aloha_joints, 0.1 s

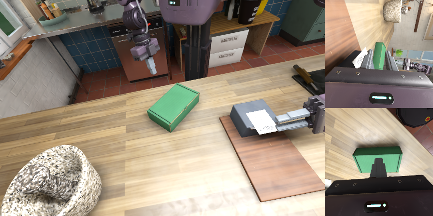R joints 108 23 -104 106 -64 9 95, 453 18 173, 10 23 -97, -98 17 -6, 0. L joints 64 83 -96 62 0 76 -36, 504 508 148, 50 -81 -32, 3 -35 94, 31. Torso joints 815. Base. Camera 874 376 566, -50 -41 -76, -51 85 -13
[1.110, 1.455, -1.668, 1.075, 0.005, 1.321, -0.623, 0.28, 1.879, 0.398, -1.817, 1.858, -1.121, 0.159, 1.660, 0.00, 0.815, 0.000, 0.000, 0.000]

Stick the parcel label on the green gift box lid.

[0.785, 1.440, -1.360, 1.015, 0.160, 1.371, -0.481, 0.28, 1.879, 0.397, -1.817, 1.857, -1.121, 0.159, 1.661, 0.00, 0.815, 0.000, 0.000, 0.000]
